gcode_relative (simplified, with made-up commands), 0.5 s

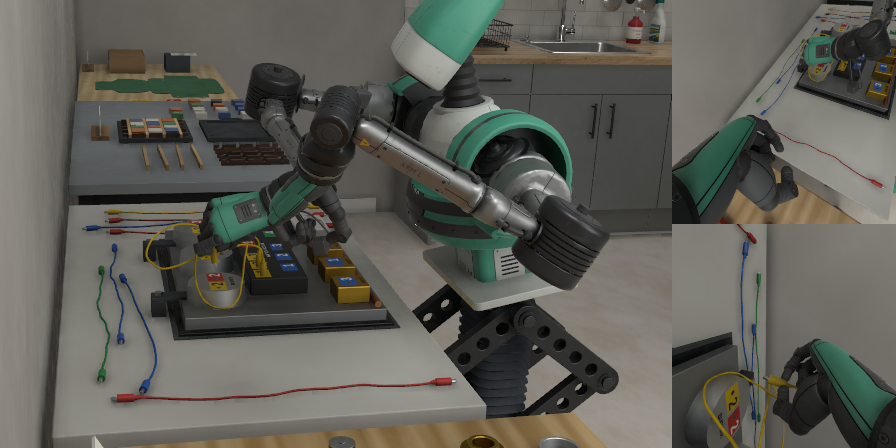R 499 -1 135, 37 -66 -65, 89 45 4, 1, tips 17 35 106, 19 56 108, 6 45 62, -10 43 56, -22 42 51. L 397 369 258, -42 -13 -90, -73 64 25, 11, tips 17 -28 107, 18 -66 108, 6 -43 74, -10 -40 66, -21 -39 59. Base. Camera 705 1623 680, -24 -93 -29, -97 24 4

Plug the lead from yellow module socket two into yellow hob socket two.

T1 G91 G1 X-7.3 Y-18.1 Z-10.6 A-0.9 B-0.3 C1.0 S0.0
T1 M100 (thumb) -0.2 -4.8 3.0
T1 M100 (index) -1.2 4.9 3.1
T2 G91 G1 X0.0 Y0.0 Z0.0 A0.0 B0.0 C0.0 S11.7
